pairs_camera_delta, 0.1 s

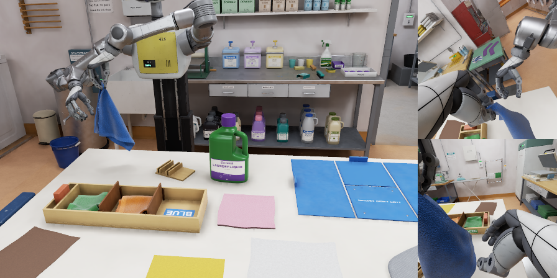R -545 -112 1551, 62 78 6, -39 38 -84, 33, tips 15 26 134, 25 75 135, 6 75 135, -11 75 131. L -456 -229 1465, 3 92 40, 98 -11 18, 0, tips 17 -41 135, 26 -54 136, 7 -54 137, -11 -51 132. Base. Camera 746, -4 -92 -40

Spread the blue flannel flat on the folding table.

R: position x=+0 y=+0 z=+0 grip=-1 thumb thumb_x=+0 thumb_y=+1 thumb_z=+0 index index_x=+0 index_y=+0 index_z=+0 middle middle_x=+0 middle_y=+0 middle_z=+0 ring ring_x=+0 ring_y=+0 ring_z=+0 | L: position x=+0 y=+0 z=+0 grip=+1 thumb thumb_x=+4 thumb_y=-26 thumb_z=-10 index index_x=-5 index_y=+14 index_z=-6 middle middle_x=-1 middle_y=+9 middle_z=-5 | base forward=+0 left=+0 turn_left=+0.0
